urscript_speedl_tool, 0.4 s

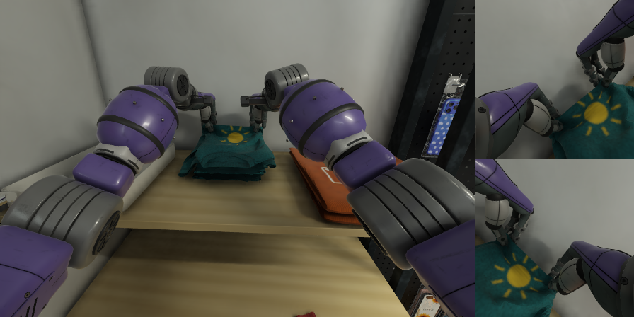R 53 143 614, -6 89 46, -17 -46 87, 1, tips 14 38 125, 21 53 126, 3 55 126, -13 47 122. L -80 142 621, 11 89 45, -25 46 -85, 2, tips 17 -36 125, 22 -53 127, 4 -53 124, -13 -48 122. Base. Head 3 22. Camera 1385, 0 37 93, 100 0 0

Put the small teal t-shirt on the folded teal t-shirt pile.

speedl(in_tool([-0.002, -0.002, 0.067, 0.06, 0.00, 0.02]), a=5) # right
rq_move(255) # right
set_thumb([0.000, 0.000, 0.000]) # right
set_index([0.000, 0.000, 0.000]) # right
set_middle([0.000, 0.000, 0.000]) # right
set_ring([0.000, 0.000, 0.000]) # right
speedl(in_tool([-0.005, 0.001, 0.063, -0.05, 0.00, 0.01]), a=5) # left
rq_move(255) # left
set_thumb([0.000, 0.000, 0.000]) # left
set_index([0.000, 0.000, 0.000]) # left
set_middle([0.000, 0.000, 0.000]) # left
set_ring([0.000, 0.000, 0.000]) # left
set_base([0.000, 0.000, 0.000])
set_head([0.00, 0.00])
